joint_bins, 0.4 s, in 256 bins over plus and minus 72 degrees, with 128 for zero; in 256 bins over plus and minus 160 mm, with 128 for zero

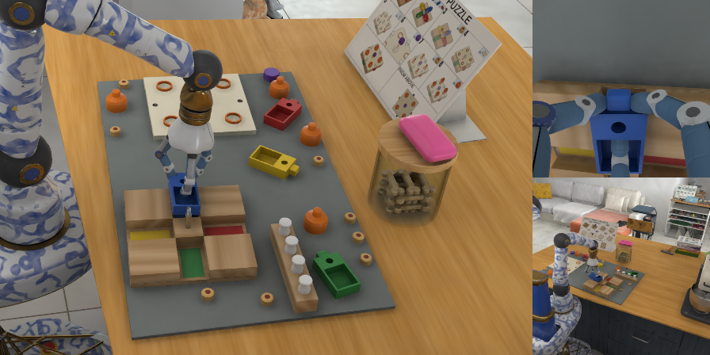R joints -14 0 -27 120 -2 66 26, 359 -77 68, -11 -2 -99, 78 -62 -8, 33, tips 0 -23 145, 18 7 145, -28 14 146. Torso joints 432. Base. Camera 17 -1304 1152, 30 71 -64, 94 -32 9

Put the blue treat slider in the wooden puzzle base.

128 130 128 129 128 126 129 34 128 128 128 128 128 128 128 129 128 128 128 128 128
